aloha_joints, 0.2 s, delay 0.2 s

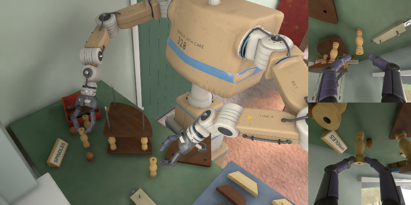R joints 80 19 -99 69 -35 -10 4, 589 -84 118, 49 42 -77, -64 77 1, 18, tips 0 -18 146, 0 17 146. L joints 82 61 -109 130 -29 -35 11, 393 213 132, 52 -37 -77, 58 81 -1, 43, tips 0 30 146, 0 -29 147. Torso joints 513. Base. Camera 687 590 802, -42 -62 -66, -83 56 0
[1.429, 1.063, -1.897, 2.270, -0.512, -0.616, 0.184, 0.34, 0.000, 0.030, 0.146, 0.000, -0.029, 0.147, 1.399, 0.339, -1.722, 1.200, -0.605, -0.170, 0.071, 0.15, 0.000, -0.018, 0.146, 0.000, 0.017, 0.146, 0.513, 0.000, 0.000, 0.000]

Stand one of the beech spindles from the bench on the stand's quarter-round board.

[1.429, 1.063, -1.897, 2.271, -0.512, -0.616, 0.184, 0.34, 0.000, 0.029, 0.146, 0.000, -0.029, 0.147, 1.475, 0.363, -1.669, 1.316, -0.719, -0.221, 0.167, 0.03, 0.000, 0.001, 0.138, 0.000, -0.010, 0.133, 0.513, 0.000, 0.000, 0.000]
